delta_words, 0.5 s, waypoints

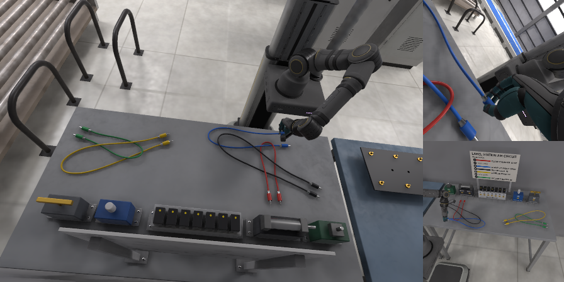R 406 776 535, 13 99 1, -14 0 99, 10, tips 12 28 104, 19 50 105, 5 50 105. Base. Camera 825, 9 85 52, 99 -11 0

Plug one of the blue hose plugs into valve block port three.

R left 33 up 47 away 13 ccw 25 close 10t502518493i498489496m499492496 B500500500
